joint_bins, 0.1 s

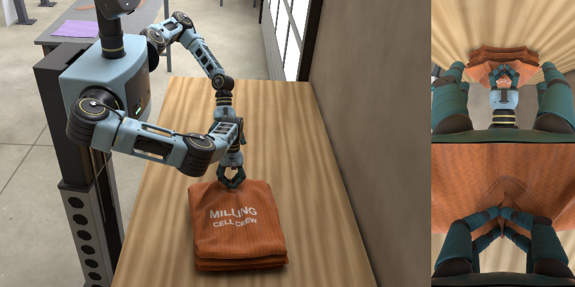R joints 70 -5 -103 74 -111 86 69, 398 57 74, 5 -20 -98, -97 -26 0, 0, tips 19 -12 128, 19 3 125, -19 7 127, -19 -9 127. L joints 53 87 -85 127 -78 34 37, 357 198 150, 17 -62 -76, 96 26 0, 112, tips 19 66 131, 19 -66 131, -19 -66 131, -19 66 131. Torso joints 790. Base. Camera 497 -970 1018, -12 79 -60, 99 17 3

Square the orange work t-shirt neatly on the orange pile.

129 131 129 132 129 128 129 0 128 128 128 128 128 128 128 128 128 128 128 128 128 128 128 128 128 128 128 255 128 128 128 128 128 128 128 128 128 128 128 128 128 128 128 128
